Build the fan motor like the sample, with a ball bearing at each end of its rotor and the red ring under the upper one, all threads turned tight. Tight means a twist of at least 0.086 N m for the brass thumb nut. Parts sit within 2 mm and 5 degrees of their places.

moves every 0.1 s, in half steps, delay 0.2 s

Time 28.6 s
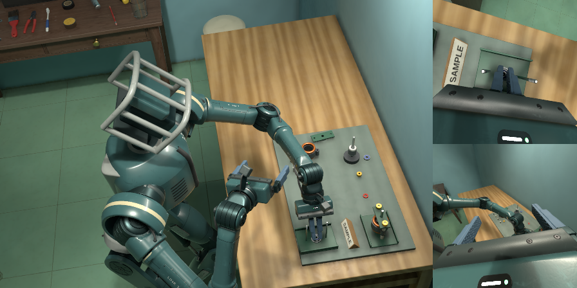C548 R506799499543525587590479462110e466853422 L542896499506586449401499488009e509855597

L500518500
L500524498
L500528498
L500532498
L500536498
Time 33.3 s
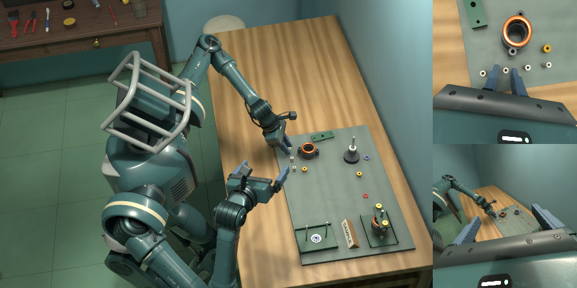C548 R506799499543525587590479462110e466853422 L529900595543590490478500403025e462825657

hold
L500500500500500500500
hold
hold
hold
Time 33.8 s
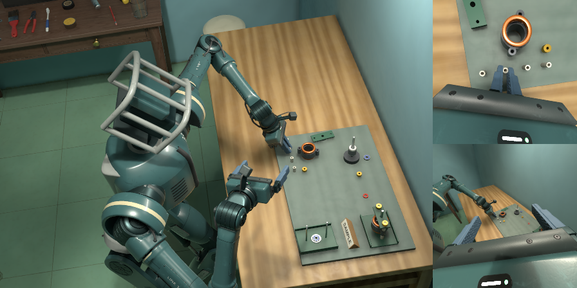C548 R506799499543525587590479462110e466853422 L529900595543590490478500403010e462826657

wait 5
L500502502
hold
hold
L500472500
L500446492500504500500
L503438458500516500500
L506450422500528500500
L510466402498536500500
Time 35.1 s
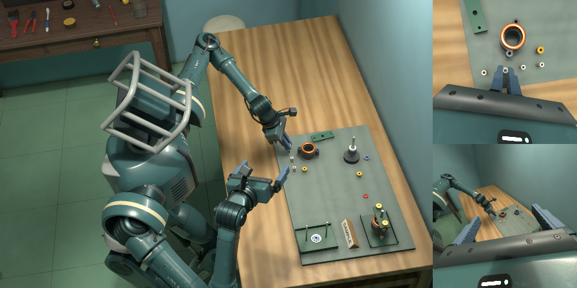C548 R506799499543525587590479462110e466853422 L529893594543590489475500403010e461824657

L510478398498538500500e567550466
L508484396500540502500
L506484396500540502500
L506484398498538500500
L506482398498538500500
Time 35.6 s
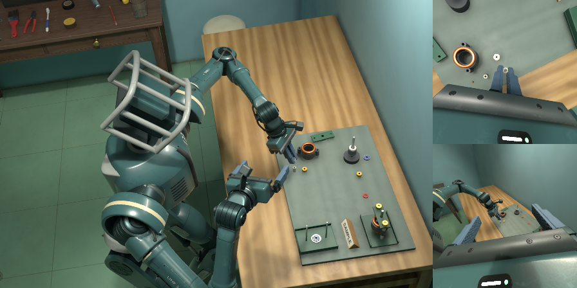C548 R506799499543525587590479462110e466853422 L531885568537590476444500417010e476835650

L506482398498540500500
L506484396500540500500
L506484398500538500500
L506482398498538500500e560508419
L506482400498538500500
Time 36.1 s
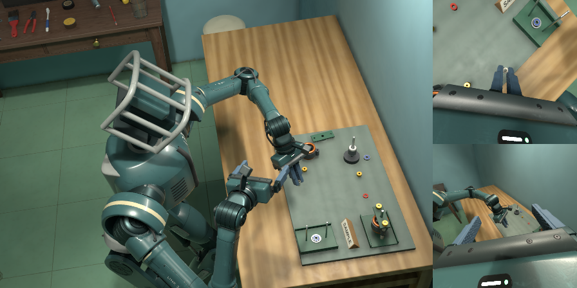C548 R506799499543525587590479462110e466853422 L532881541526590464419500442010e494846633

L506482400498538500500
L504484402500538500500
L504484408500536500500
L504486426498530500500
L503490448498522500500
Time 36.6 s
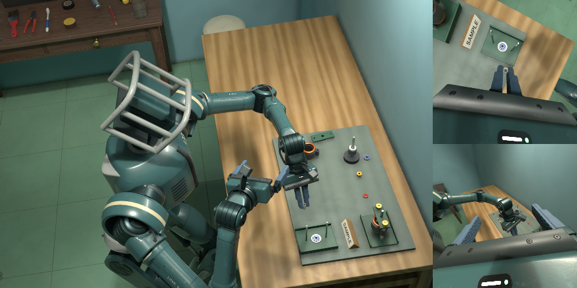C548 R506799499543525587590479462110e466853422 L533876514511590458403500474010e508847611

L503494472
L500498490500504500500
hold
hold
hold
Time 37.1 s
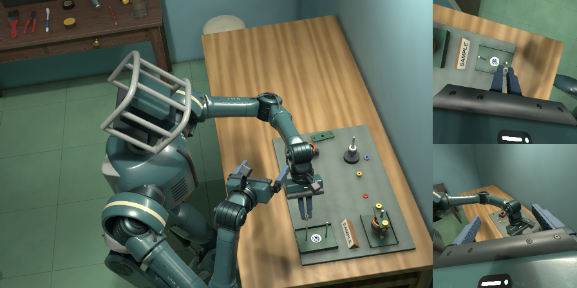C548 R506799499543525587590479462110e466853422 L534874505505590456401500488010e512846599

L500502496
L500502492
L500502490
L500500490
L500500490
L500502490
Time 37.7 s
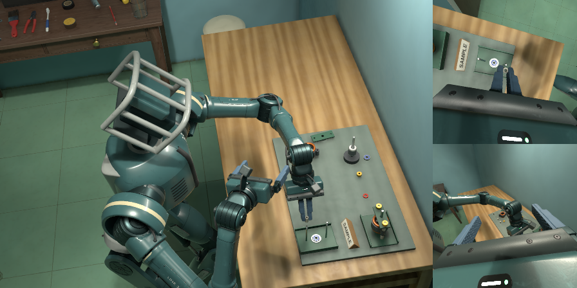C548 R506799499543525587590479462110e466853422 L534875503505590456401500487010e512846598

L500502490
L498502490
hold
L500502498
L502504500
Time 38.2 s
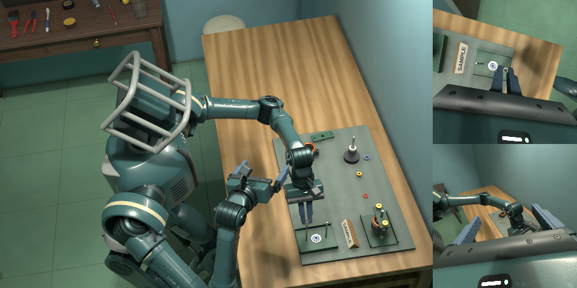C548 R506799499543525587590479462110e466853422 L534875500505590456401500488010e513846596

L500508500
L500508500
L500506500
L500506500
L500508500
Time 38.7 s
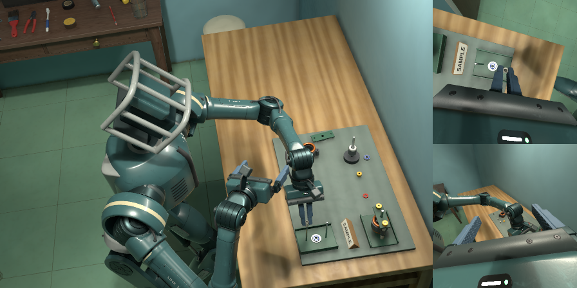C548 R506799499543525587590479462110e466853422 L534876500506590456401500488010e513846596

L500510500
L500512500
L500512500
L500512500
L500510500
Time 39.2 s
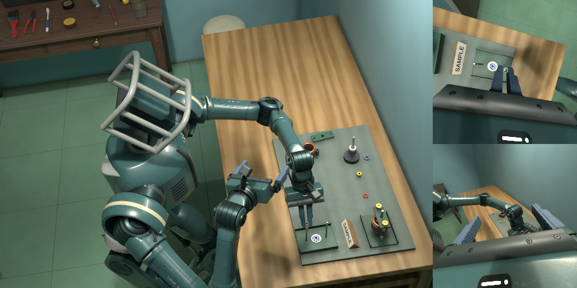C548 R506799499543525587590479462110e466853422 L534878500506590456401500487010e512847596

L500510500
L500506500
L500504500
hold
hold
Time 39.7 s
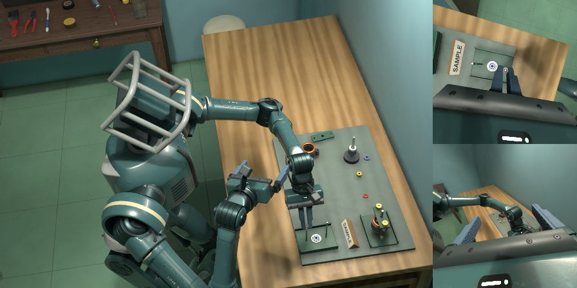C548 R506799499543525587590479462110e466853422 L534881500505590456401500487010e512849596

hold
L500524500
L500550502
L498564502
L500562502
L500554502
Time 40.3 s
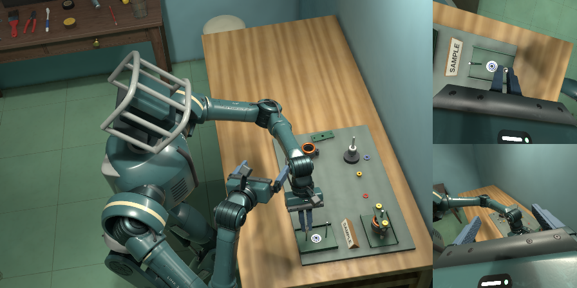C548 R506799499543525587590479462110e466853422 L534886500505590456401500488010e511851596

L500542502502500500500
L500522502
L500508500
hold
hold
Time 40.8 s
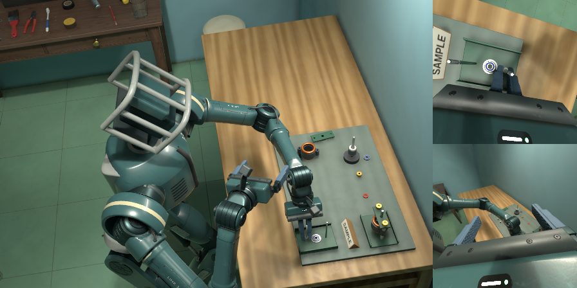C548 R506799499543525587590479462110e466853422 L534898500506589456401500488010e509856597

L500500500500500500500
hold
hold
R500500500
L500500500500500500510
L500500500500500500507
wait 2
L500492506
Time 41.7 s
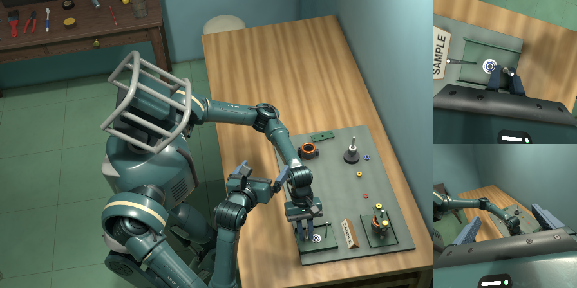C548 R506799499543525587590479462110e466853422 L534898500506589456401500488020e509856597

L498474520500496500500
L497462542500490500500
L496468568502478500500
L496482584502468500518
L498494588500462500500
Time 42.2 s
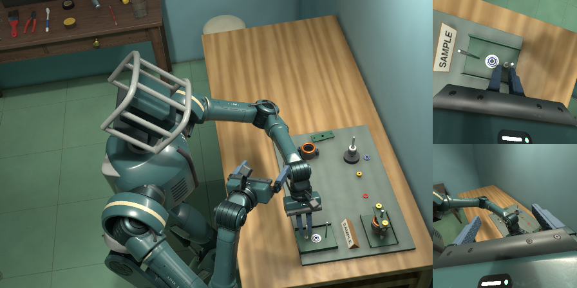C548 R506799499543525587590479462110e466853422 L534894503507589456401500486017e508854601

L498502586500462500500
L498504586500462500500
L498504586502462500500
L496502586502462500500
L496502586500462500500
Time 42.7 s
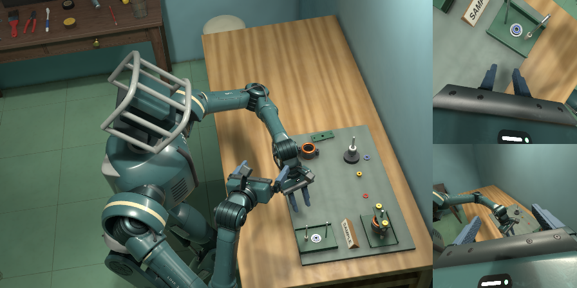C548 R506799499543525587590479462110e466853422 L533891527521589461412500453035e500852621

L498504588500462500500
L498502588500462500500
L496502588500462500500
L496502588502462500500
L496502588502462500500
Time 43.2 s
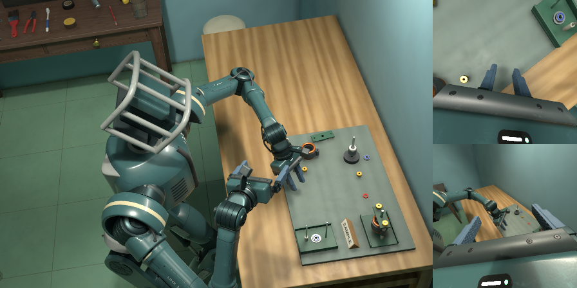C548 R506799499543525587590479462110e466853422 L532892548532589469431500428035e488848638

L496502588500462500500
L496502586500462500500
L496502578502466500500
L497502560502474500500
L497500540500482500500
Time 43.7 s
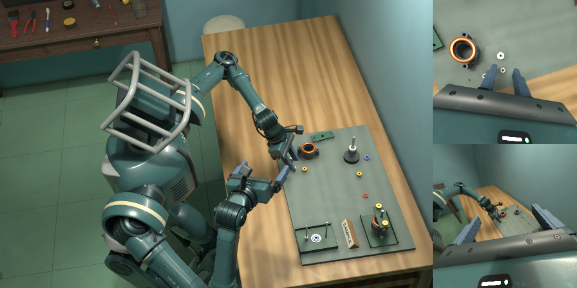C548 R506799499543525587590479462110e466853422 L531893574541590484464500407035e475838650

L500500520
L500500508
hold
hold
hold
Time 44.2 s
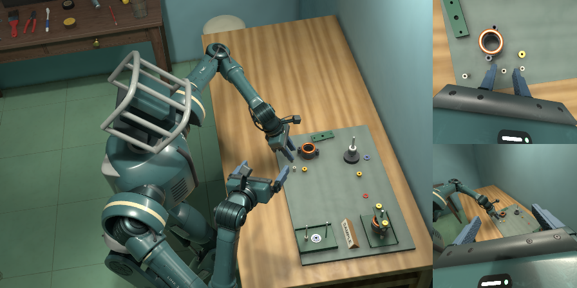C548 R506799499543525587590479462110e466853422 L531893584543590490477500403035e469833654

hold
hold
L500500498
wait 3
L498516500500498500490
L496532502500498498500
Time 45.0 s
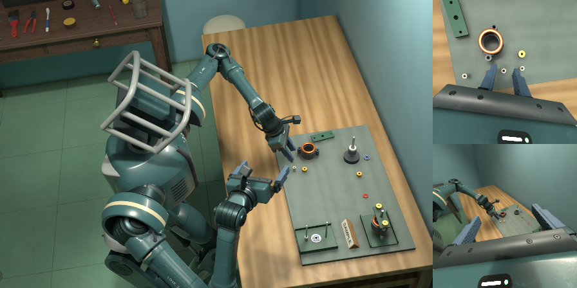C548 R506799499543525587590479462110e466853422 L531893583543590490477500403035e470833654

L496538502
L498530502
L498518500
hold
hold
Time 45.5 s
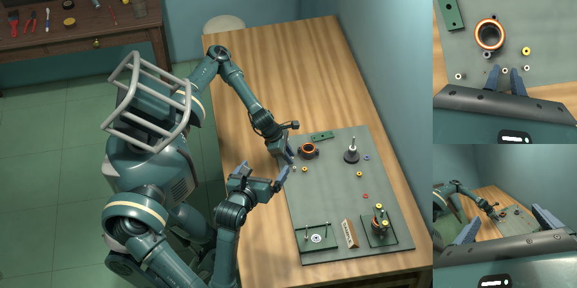C548 R506799499543525587590479462110e466853422 L530900583544589490478500402025e470835653

L500500500500500500482
hold
hold
hold
hold
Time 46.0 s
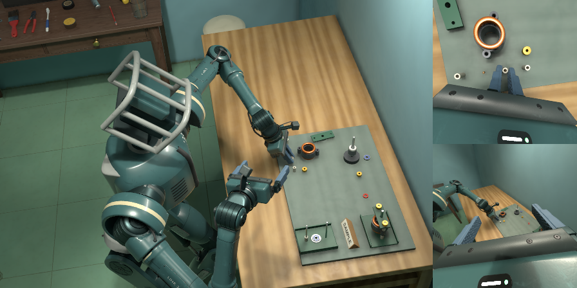C548 R506799499543525587590479462110e466853422 L530900583544589490478500402010e470835653

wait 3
L500472498
L502444490500504500500
L511438462500516500500
L520452434500530502500e545520475
L524468419500536502500
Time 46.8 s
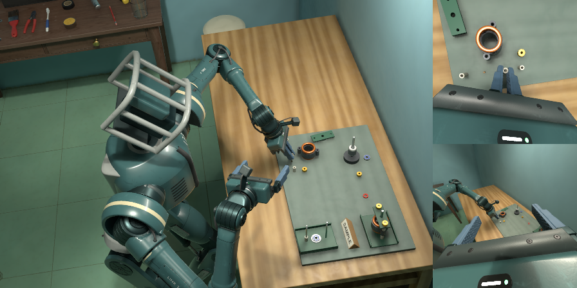C548 R506799499543525587590479462110e466853422 L530895583544589490477500403010e470834654

L524478413500538500500
L524484411500540500500
L524484413498540500500
L524484413498540500500
L522482414498538500500
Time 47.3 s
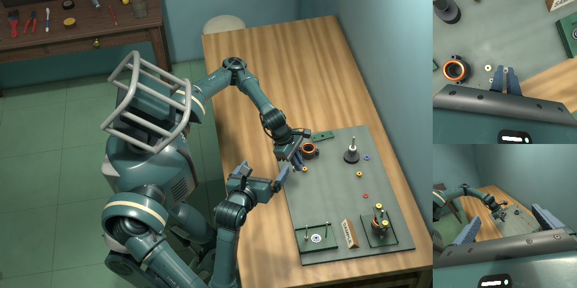C548 R506799499543525587590479462110e466853422 L536885560537590476444500417010e484842644

L522482412500538500500
L522484414500540500500
L522484414500540500500
L522482414498538500500
L522482414498538500500
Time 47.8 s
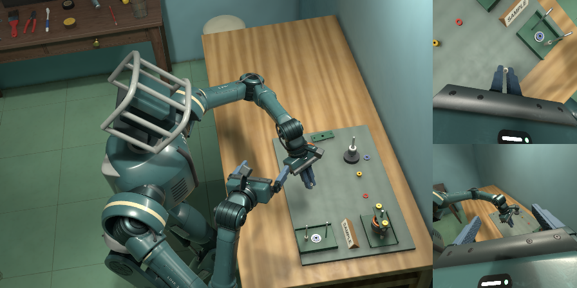C548 R506799499543525587590479462110e466853422 L542881539527590465421500439010e499847627

L522484416498538500500
L520484418500538500500
L520484422500536500500
L516486436498530500500
L511490456498522500500
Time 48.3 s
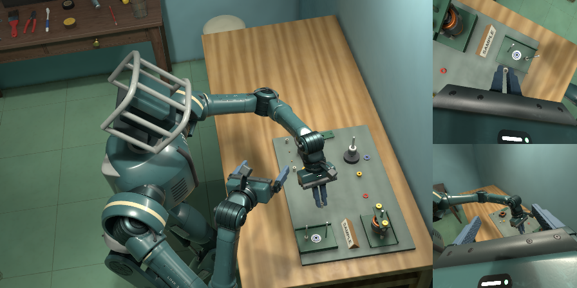C548 R506799499543525587590479462110e466853422 L548876515511590457403500474010e510847607

L507494476500512498500
hold
L500500498500500500500
hold
hold
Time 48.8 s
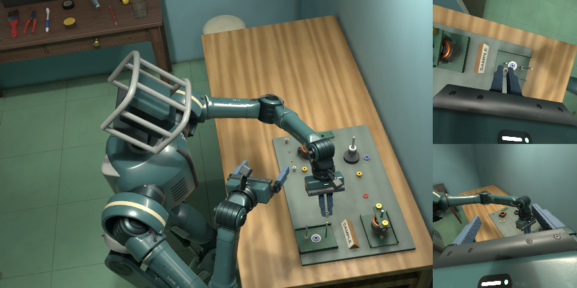C548 R506799499543525587590479462110e466853422 L550874506506590456401500488010e513844596

L500502498
L500502496
L500502492
L500502490
L500502490
L500502492
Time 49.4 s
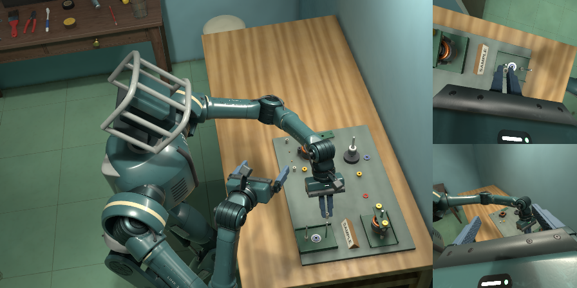C548 R506799499543525587590479462110e466853422 L550875505505590456401500488010e513845595

L500500490
L500500490
L500502492
hold
L500504500
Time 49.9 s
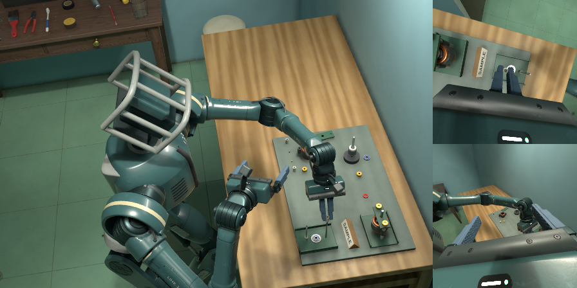C548 R506799499543525587590479462110e466853422 L550875502505590456401500488010e514844592

L500506500
L500506500
L500506500
L500506500
L500508500
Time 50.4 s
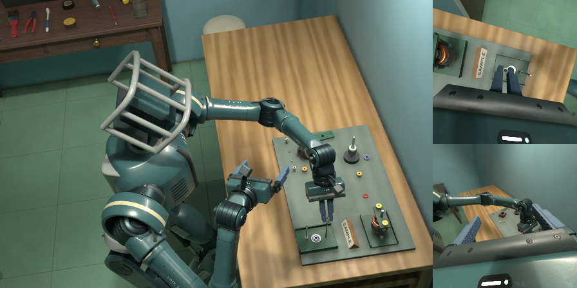C548 R506799499543525587590479462110e466853422 L550876502505589456401500488010e514845592

L500508502
L500510502
L500510500
L500512500
L500512500
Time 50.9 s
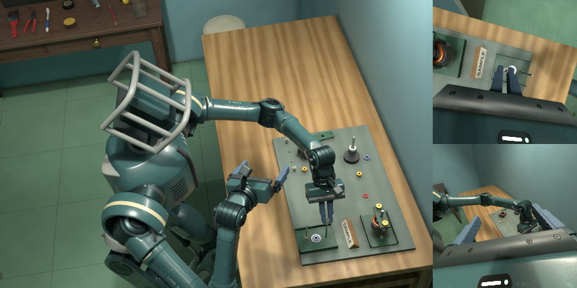C548 R506799499543525587590479462110e466853422 L550878502505589456401500488010e513846592

L500512500
L500510500
hold
hold
hold
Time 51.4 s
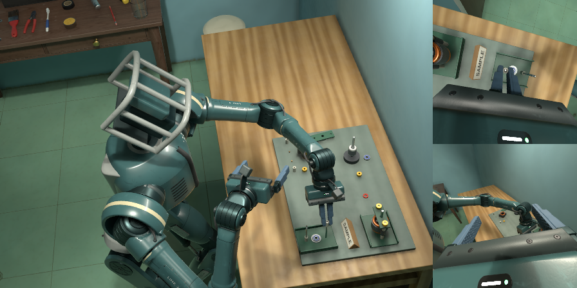C548 R506799499543525587590479462110e466853422 L550881502505589456401500488010e513847593

L500526500
L500550500
L500564502
L500562502
L500554502
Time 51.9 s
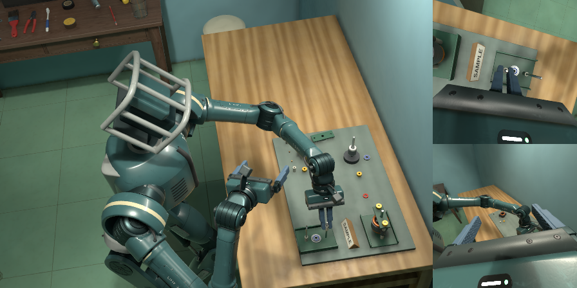C548 R506799499543525587590479462110e466853422 L550888502505589456401500488010e512850593

L500542502
L500522500
hold
hold
L500506502
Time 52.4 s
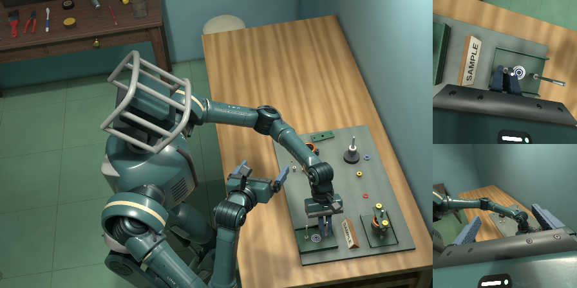C548 R506799499543525587590479462110e466853422 L550898502506589455401500488010e510854593

L500500500500500500500
hold
hold
hold
L500500500500500500510
L500500500500500500507
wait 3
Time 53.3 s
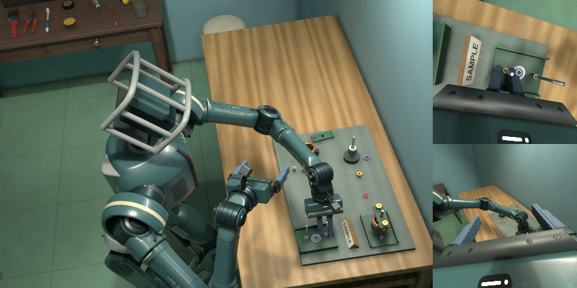C548 R506799499543525587590479462110e466853422 L550898502506589455401500488018e510855593

L500484512
L497466528
L497460556500504500500
L494470582500508502540
L494482600500512502540
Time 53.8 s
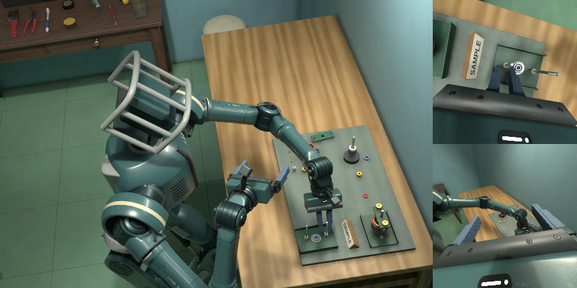C548 R506799499543525587590479462110e466853422 L549893506506589455401500488017e510853596

L494492604500512500540
L494496604500512500540
L494498606500514500540
L494498606500514502540
L494496606498512502540
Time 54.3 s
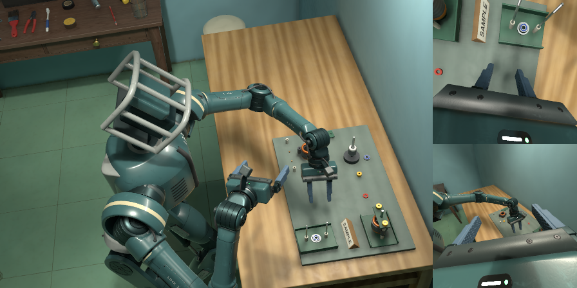C548 R506799499543525587590479462110e466853422 L548890533501589455400500498052e504850616

L494496606498512500536
L494496606500512500500
L494496604500512500500
L494496606500512502500
L494498604500512502500
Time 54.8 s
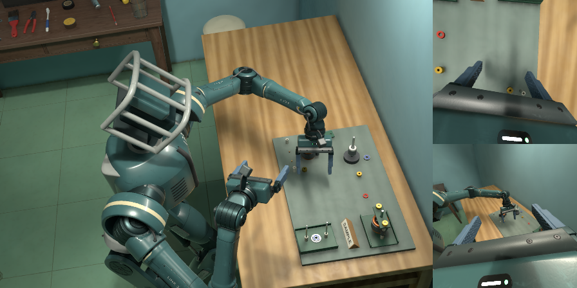C548 R506799499543525587590479462110e466853422 L547889561496589454400500510097e493846634

L494498600500512500500
L494498582500510500500
L497496560500508500500
L499498534
L500500514
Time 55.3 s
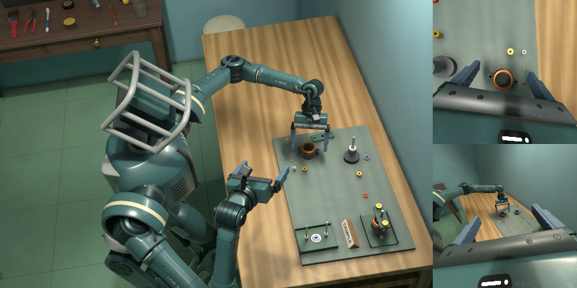C548 R506799499543525587590479462110e466853422 L545888586491589454402500520102e483840645

L500502504
hold
L500500500
hold
L500500500500500500490
L500514500500502500500
L502528500498502500500
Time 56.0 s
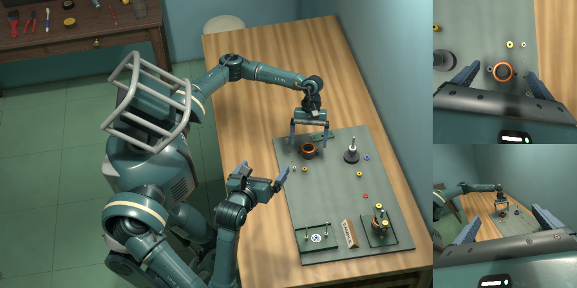C548 R506799499543525587590479462110e466853422 L545888589490589455402500521102e482839646

L502536500
L500534502
L498534500
L500532500
L500520500
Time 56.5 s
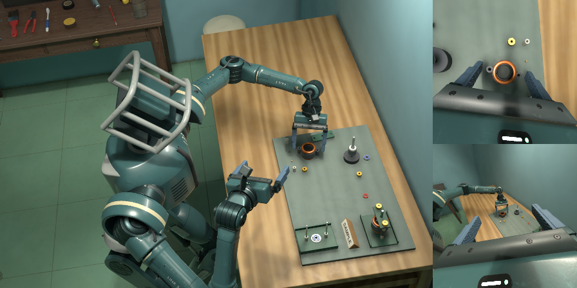C548 R506799499543525587590479462110e466853422 L546895589490588454402500522092e482842645

hold
L500500500
L500500500500500500477
hold
hold
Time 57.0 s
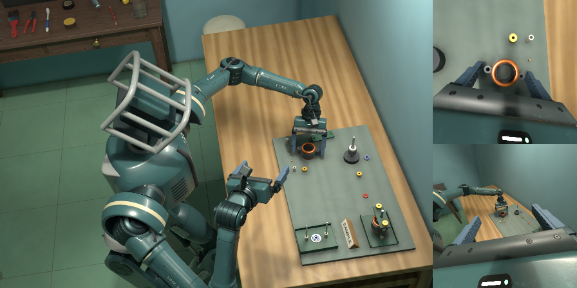C548 R506799499543525587590479462110e466853422 L545899589490588454402500522092e482843645

hold
hold
hold
L500476494
L500452482500498502500
L499446452500494500500
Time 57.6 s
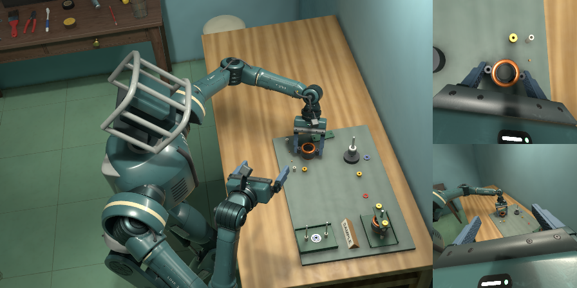C548 R506799499543525587590479462110e466853422 L545899589490588454402500522078e482843645

L496456422500490500500
L496468404500488500500
L496474400500488500500
L496476398498488500500
L496476398498488500500
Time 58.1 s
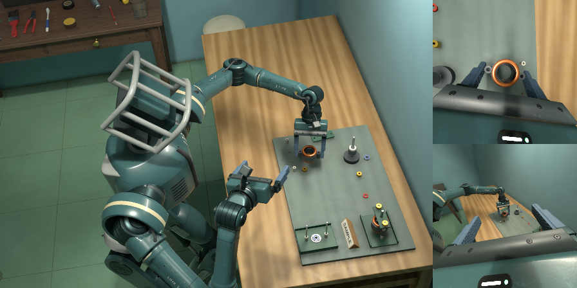C548 R506799499543525587590479462110e466853422 L545889575492588454401500516078e486843642

L496476398500488500500
L494476398500488500500e543504451
L494476398500488500500
L496476400500488500500
L496476400498488500500
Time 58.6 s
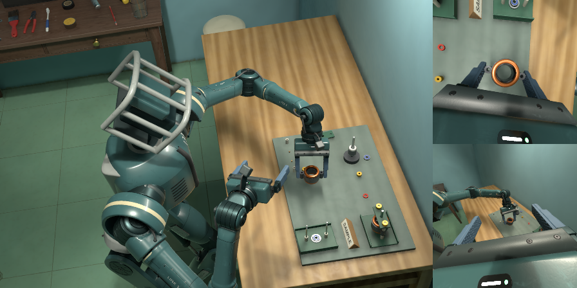C548 R506799499543525587590479462110e466853422 L543883547497588453400499505078e496846630

L494476400498488500500
L494476402500488498500
L496476408500488498500
L496482426500490500500
L497486448498494500500
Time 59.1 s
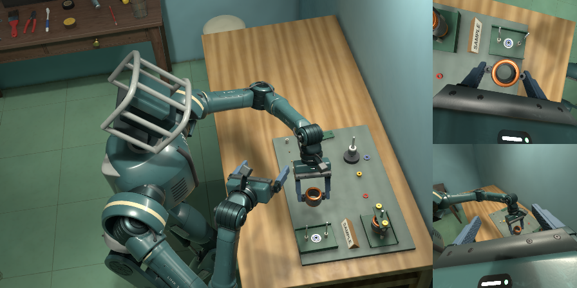C548 R506799499543525587590479462110e466853422 L542877521503588453400500494078e507846612

L499492474498496500500
L500496490
L500498498500500500500
hold
hold
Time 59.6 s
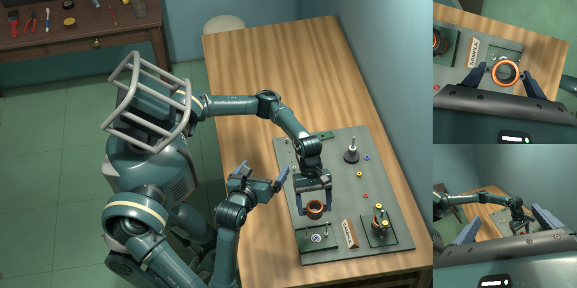C548 R506799499543525587590479462110e466853422 L541874509505588453401500488078e511846603

hold
hold
L500498502
hold
L498498502
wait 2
L502504482
L505508464500498500500
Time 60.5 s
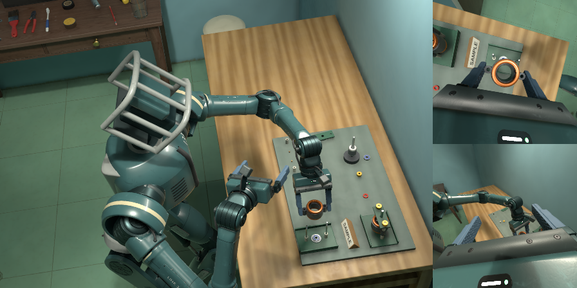C548 R506799499543525587590479462110e466853422 L541874509505588453401500488078e511846603

L503508458
L503506464
L503504478
hold
hold
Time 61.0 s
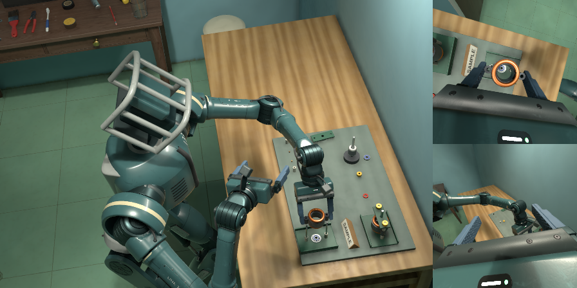C548 R506799499543525587590479462110e466853422 L542876501506588453401500487078e513846596

hold
hold
L498502502
L498504502
L498506500
L500504500
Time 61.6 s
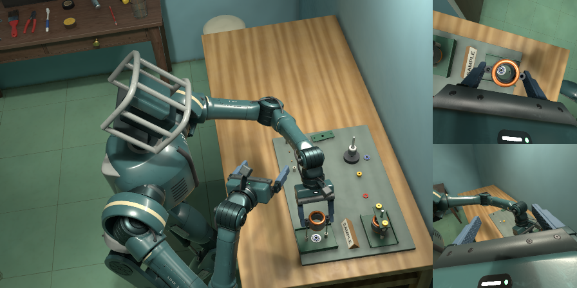C548 R506799499543525587590479462110e466853422 L542877500506588453401500487078e513846595

L500504500
L500506502
L498510502
L498512502
L498510500
